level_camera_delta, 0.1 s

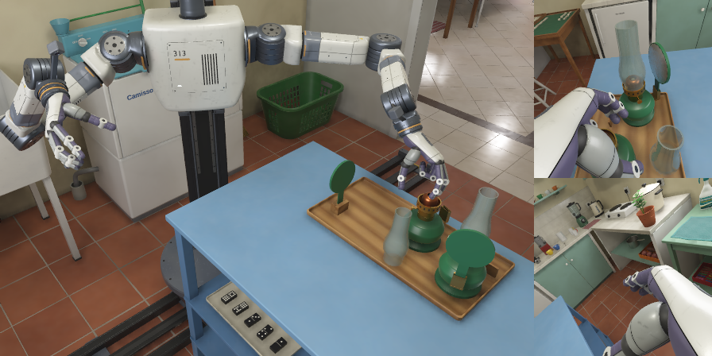R -357 529 848, 85 47 -25, -30 4 -95, 96, tips 15 -12 123, 21 106 124, 4 106 125, -13 107 122, -28 104 102. L 371 715 927, -21 89 -39, -88 0 47, 60, tips 15 -9 125, 23 -84 125, 6 -84 125, -10 -41 66, -22 -39 60. Base. Camera 1729, 0 59 81, 100 0 0

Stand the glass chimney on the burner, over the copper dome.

R500501500 L485503489483500509501t500500500i500500500m500500500r500500499l500500500 B500500500
